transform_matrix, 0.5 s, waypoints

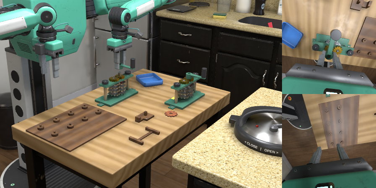R 432 -325 203, 1 0 -100, 100 0 1, 53. L 467 23 144, 0 -1 -100, -1 -100 1, 25. Base. Camera 1488 -1197 699, -55 74 -40, 80 60 1
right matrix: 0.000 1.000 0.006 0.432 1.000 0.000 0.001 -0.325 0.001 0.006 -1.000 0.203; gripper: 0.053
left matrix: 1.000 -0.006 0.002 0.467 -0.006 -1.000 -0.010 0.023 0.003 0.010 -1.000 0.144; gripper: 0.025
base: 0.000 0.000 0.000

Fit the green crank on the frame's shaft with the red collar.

right matrix: 0.000 1.000 0.006 0.432 1.000 0.000 0.000 -0.325 0.000 0.006 -1.000 0.203
left matrix: 1.000 -0.001 0.010 0.467 -0.001 -1.000 -0.006 0.022 0.010 0.006 -1.000 0.138; gripper: 0.015
